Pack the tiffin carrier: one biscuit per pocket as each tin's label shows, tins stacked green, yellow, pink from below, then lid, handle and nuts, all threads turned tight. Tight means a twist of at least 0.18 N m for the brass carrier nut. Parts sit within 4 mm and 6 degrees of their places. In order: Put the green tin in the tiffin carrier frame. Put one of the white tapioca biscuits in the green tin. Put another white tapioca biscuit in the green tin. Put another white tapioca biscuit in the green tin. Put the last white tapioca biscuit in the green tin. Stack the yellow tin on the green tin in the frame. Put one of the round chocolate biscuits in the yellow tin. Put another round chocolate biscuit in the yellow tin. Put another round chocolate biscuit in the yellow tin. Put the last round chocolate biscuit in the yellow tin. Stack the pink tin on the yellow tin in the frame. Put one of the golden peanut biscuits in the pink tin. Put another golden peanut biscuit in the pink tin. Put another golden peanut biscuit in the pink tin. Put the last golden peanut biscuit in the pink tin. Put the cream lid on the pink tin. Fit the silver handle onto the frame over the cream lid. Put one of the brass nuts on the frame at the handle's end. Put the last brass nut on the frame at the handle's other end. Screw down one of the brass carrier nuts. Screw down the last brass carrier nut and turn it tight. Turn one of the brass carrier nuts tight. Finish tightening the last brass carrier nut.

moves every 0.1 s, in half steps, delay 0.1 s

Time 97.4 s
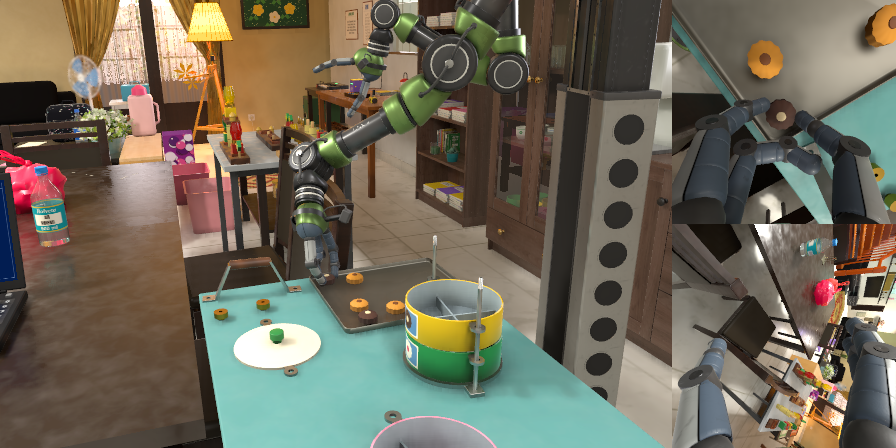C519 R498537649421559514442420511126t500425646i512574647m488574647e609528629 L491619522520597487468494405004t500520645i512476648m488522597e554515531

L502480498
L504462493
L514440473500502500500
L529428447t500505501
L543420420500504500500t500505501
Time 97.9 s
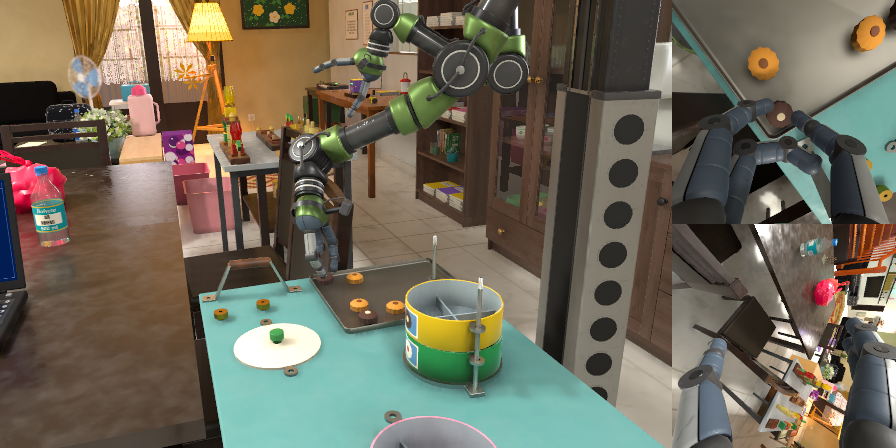C519 R498538649421559514442420511126t500425646i512574647m488574647e609528629 L492612519520597487468494406000t500517645i512481647m488522597e563520528

L552420399i500501500
L557422386500504500500t500501500
L560424380500504500500
L561428376498504500500
L563430377498504500500
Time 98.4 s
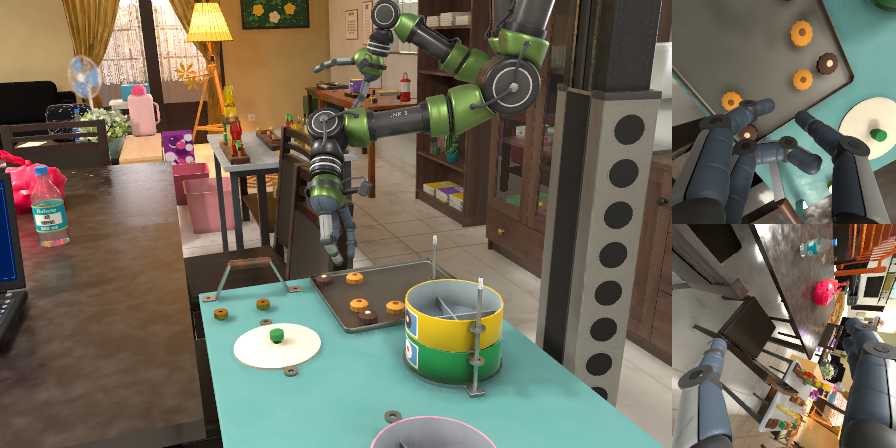C519 R498537649421559514442420511126t500425646i512574647m488574647e609528629 L502597498519597487466494406002t500521645i512482647m488522597e582527521

L563432377498506500500
L563434377
L565438375498506500500
L569442376
L573446377498504500500
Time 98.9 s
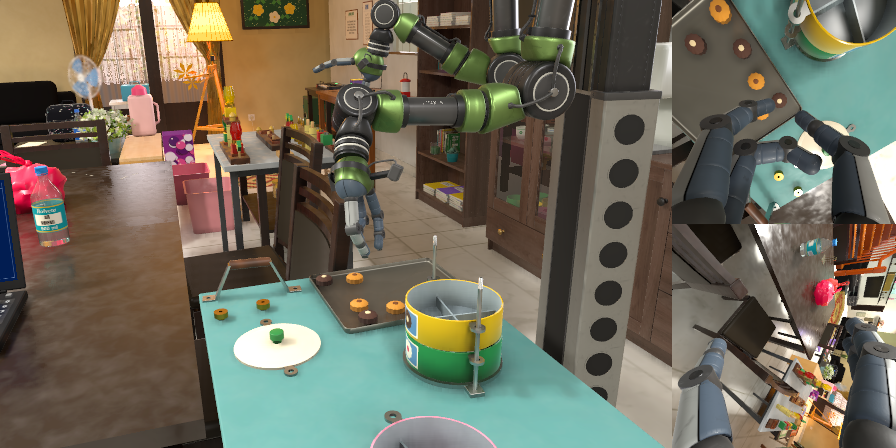C519 R498537649421559514442420511126t500425646i512574647m488574647e608528629 L514585475519597486462494407002t500521645i512482647m488522597e594528519

L577450378498504500500
L585460380498506500500
L592472384
L602492394498504500500
L610514406498504500500
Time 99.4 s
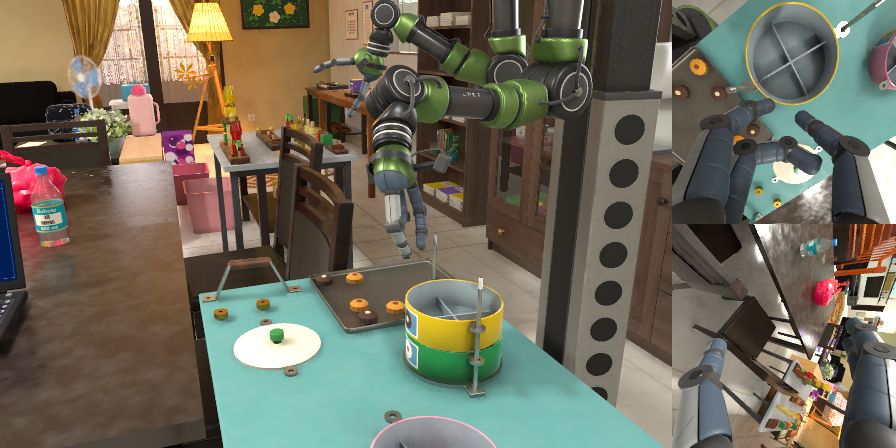C519 R498537649421559514442420510126t500425646i512574647m488574647e608528629 L530578452519597486460494409002t500521645i512482647m488522597e601529520

L612538423498504500500
L605556436498504500500
L580562455
L554558471
L530542486
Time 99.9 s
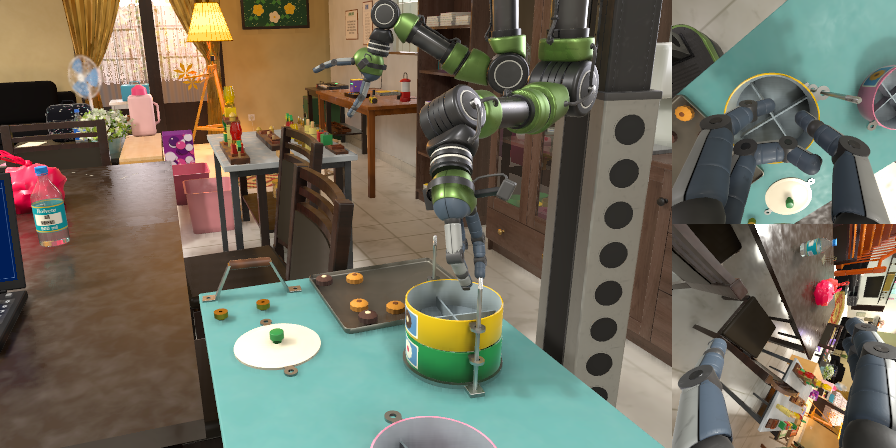C519 R498537649421559514442420511126t500425646i512574647m488574647e608528629 L548587440519597485458494410002t500521645i512482647m488522597e606528525

hold
hold
hold
hold
hold
L482496496500500502500
